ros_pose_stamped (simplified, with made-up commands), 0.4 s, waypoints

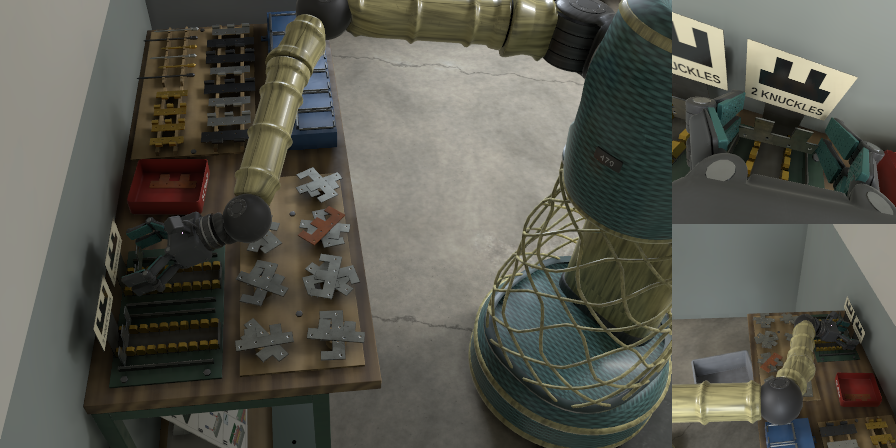R 1029 -388 68, 81 -45 -36, -49 -87 0, 99. Camera 1198 470 1038, -40 -54 -74, -80 60 -1
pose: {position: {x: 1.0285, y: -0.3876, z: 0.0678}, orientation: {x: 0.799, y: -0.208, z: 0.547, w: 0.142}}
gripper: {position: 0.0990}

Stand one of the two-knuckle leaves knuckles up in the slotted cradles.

pose: {position: {x: 1.0373, y: -0.3895, z: 0.0646}, orientation: {x: 0.774, y: -0.220, z: 0.571, w: 0.161}}
gripper: {position: 0.0905}
